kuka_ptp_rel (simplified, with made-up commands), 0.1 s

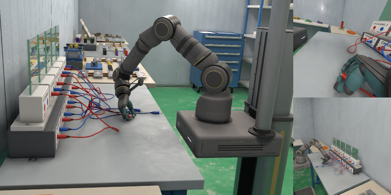R joints 30 44 -10 98 40 80 -109, 352 -117 -1, -46 29 -84, 54 84 0, 9, tips 14 24 90, 15 53 91, 6 38 52. Torso joints 537. Base. Camera 500 1141 439, -15 -95 -26, -99 15 5

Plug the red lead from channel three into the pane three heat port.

PTP_REL {A1 0.10, A2 0.73, A3 0.05, A4 -1.36, A5 0.00, A6 0.50, A7 0.40}
GRIP(9.0)
SET_thumb({thumb_x -0.1, thumb_y -0.2, thumb_z 1.0})
SET_middle({middle_x 0.0, middle_y -0.2, middle_z 1.9})
